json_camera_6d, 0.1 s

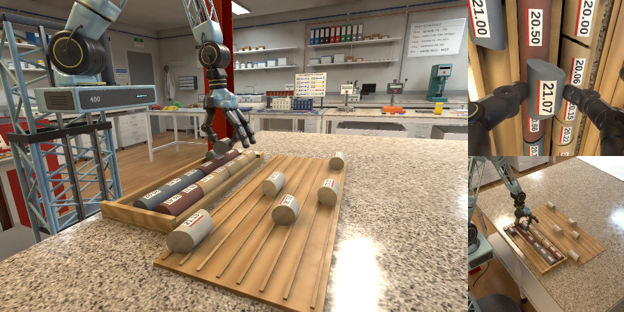R -36 -53 895, 9 97 24, 90 3 -44, 39, tips 0 -32 176, 30 95 176, 0 29 178, -30 96 176. Base. Camera 301, -3 -96 -27
{"arm": {"position": [-0.036, -0.053, 0.895], "rotation": [0.433, -0.254, 0.865, 0.897, 0.025, -0.442], "gripper": 0.039, "thumb": [0.000, -0.032, 0.176], "index": [0.030, 0.095, 0.176], "middle": [0.000, 0.029, 0.178], "ring": [-0.030, 0.096, 0.176]}, "base": [0.000, 0.000, 0.000]}

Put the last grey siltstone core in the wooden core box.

{"arm": {"position": [-0.086, -0.054, 0.914], "rotation": [0.429, -0.252, 0.868, 0.899, 0.022, -0.438], "gripper": 0.024, "thumb": [0.000, -0.007, 0.166], "index": [0.030, 0.094, 0.176], "middle": [0.000, -0.010, 0.161], "ring": [-0.030, 0.094, 0.176]}, "base": [0.000, 0.000, 0.000]}
